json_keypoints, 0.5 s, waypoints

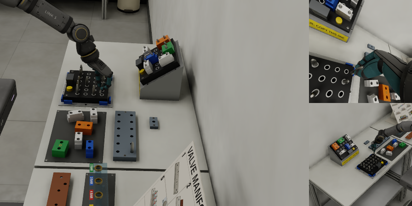R 504 92 81, -10 18 -98, 90 -41 -17, 2, tips 12 32 105, 18 48 106, 3 46 105. Base. Camera 569 -1222 880, 8 83 -55, 100 -5 8
{"arm": {"points": [516.5, 70.6, 198.8, 494.0, 97.0, 83.4, 514.1, 87.8, 79.5], "thumb": [12.1, 31.7, 104.6], "index": [17.9, 47.9, 106.0], "middle": [3.2, 45.6, 105.1]}, "base": [0.0, 0.0, 0.000]}

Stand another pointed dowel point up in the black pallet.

{"arm": {"points": [524.1, 140.1, 186.5, 499.7, 171.0, 72.6, 517.6, 163.0, 68.4], "thumb": [13.3, 37.7, 102.8], "index": [17.3, 42.7, 104.2], "middle": [3.3, 45.3, 104.9]}, "base": [0.0, 0.0, -0.001]}
